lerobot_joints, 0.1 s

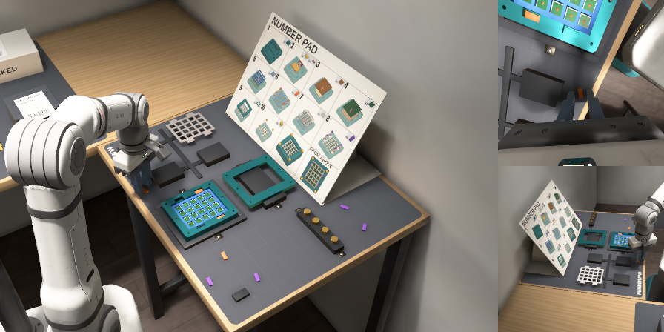R joints -60 4 119 0 57 112, 260 341 23, 0 -1 -100, -79 -61 0, 22. Torso joints 252. Camera 134 -634 985, 27 67 -69, 93 -38 0
{"j1.pos": -59.8, "j2.pos": 4.1, "j3.pos": 119.3, "j4.pos": -0.4, "j5.pos": 56.9, "j6.pos": 112.4, "grip.pos": 20, "t1.pos": 252.1}

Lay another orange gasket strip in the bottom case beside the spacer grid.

{"j1.pos": -59.9, "j2.pos": 4.2, "j3.pos": 119.5, "j4.pos": -0.4, "j5.pos": 56.5, "j6.pos": 112.4, "grip.pos": 20, "t1.pos": 252.1}
